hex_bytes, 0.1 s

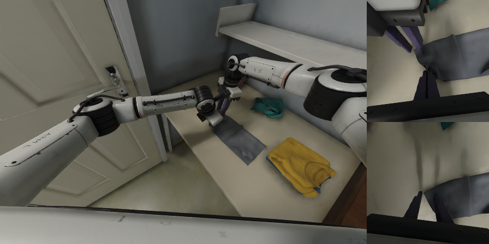R 203 482 463, -3 100 -3, 26 -2 -97, 35. L 145 489 390, 32 89 33, 55 11 -83, 2. Base. Head 3 52. Camera 1310, 0 78 62, 100 0 0

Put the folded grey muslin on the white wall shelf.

806801818800800800BAF800800800800800800FFF800800800800800
